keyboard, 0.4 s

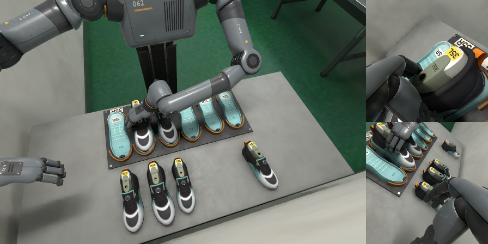R -409 560 132, -14 99 -3, 97 14 20, 73, tips 17 2 123, 28 91 125, 6 91 125, -17 91 121. L -181 723 404, -1 100 -2, 96 1 26, 55, tips 17 -10 124, 27 -81 125, 6 -82 124, -16 -84 121. Base. Camera 796, 1 87 49, 100 -1 0

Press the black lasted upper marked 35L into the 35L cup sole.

R> x1 L> a1 r5 x14 thumb -1 -1 0
